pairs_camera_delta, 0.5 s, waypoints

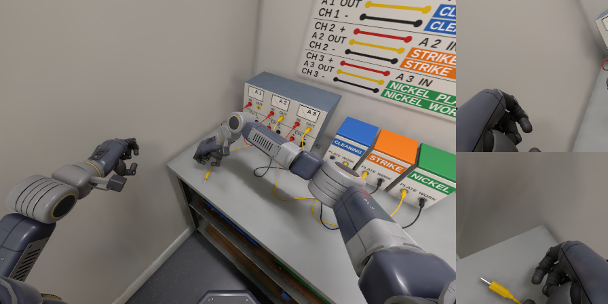R -77 51 710, -1 73 68, -97 -16 15, 10, tips 18 29 106, 18 65 108, 6 44 74, -10 40 66, -21 39 59. L -270 24 537, 14 26 95, 0 96 -26, 10, tips 17 -29 106, 18 -65 108, 7 -44 74, -10 -40 66, -21 -39 60. Base. Head 0 46. Camera 582, 0 -70 -72

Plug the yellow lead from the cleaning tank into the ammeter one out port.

R: position x=-6 y=+49 z=+12 rotation rx=-0.1 ry=+0.4 rz=+0.3 grip=+1 thumb thumb_x=+0 thumb_y=+0 thumb_z=+0 index index_x=-1 index_y=+0 index_z=+0 middle middle_x=+0 middle_y=+0 middle_z=+0 ring ring_x=+0 ring_y=+0 ring_z=+0 little little_x=+0 little_y=+0 little_z=+0 | L: grip=-1 thumb thumb_x=+0 thumb_y=+0 thumb_z=+0 index index_x=+0 index_y=+0 index_z=+0 middle middle_x=+0 middle_y=+0 middle_z=+0 ring ring_x=+0 ring_y=+0 ring_z=-1 little little_x=-1 little_y=+0 little_z=+0 | base forward=+0 left=+0 turn_left=+0.0 | head pan=+0.0 tilt=+0.1
